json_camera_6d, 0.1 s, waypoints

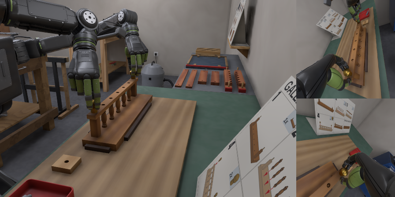R -146 8 652, 0 94 35, 19 35 -92, 28, tips 14 25 124, 24 68 126, 5 68 125, -10 43 56, -22 42 51. L -59 -107 962, -1 93 37, -38 -34 86, 29, tips 14 -26 124, 23 -70 125, 5 -69 125, -10 -42 56, -22 -42 51. Base. Camera 1243, 0 -93 -36
{"right": {"position": [-0.146, 0.008, 0.652], "rotation": [0.982, -0.067, 0.174, 0.187, 0.347, -0.919], "gripper": 0.028, "thumb": [0.014, 0.025, 0.124], "index": [0.024, 0.068, 0.126], "middle": [0.005, 0.068, 0.125], "ring": [-0.010, 0.043, 0.056], "little": [-0.022, 0.042, 0.051]}, "left": {"position": [-0.059, -0.107, 0.962], "rotation": [-0.926, 0.131, -0.353, -0.376, -0.341, 0.861], "gripper": 0.029, "thumb": [0.014, -0.026, 0.124], "index": [0.023, -0.070, 0.125], "middle": [0.005, -0.069, 0.125], "ring": [-0.010, -0.042, 0.056], "little": [-0.022, -0.042, 0.051]}, "base": [0.000, 0.000, 0.000]}

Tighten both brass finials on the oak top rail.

{"right": {"position": [-0.146, 0.009, 0.652], "rotation": [0.557, -0.295, 0.776, 0.830, 0.201, -0.520], "gripper": 0.029, "thumb": [0.014, 0.025, 0.124], "index": [0.024, 0.069, 0.126], "middle": [0.007, 0.069, 0.126], "ring": [-0.010, 0.041, 0.062], "little": [-0.021, 0.040, 0.056]}, "left": {"position": [-0.059, -0.108, 0.961], "rotation": [-0.382, 0.327, -0.864, -0.924, -0.137, 0.357], "gripper": 0.029, "thumb": [0.014, -0.024, 0.124], "index": [0.024, -0.069, 0.125], "middle": [0.005, -0.069, 0.125], "ring": [-0.010, -0.042, 0.059], "little": [-0.022, -0.041, 0.053]}, "base": [0.000, 0.000, -0.001]}
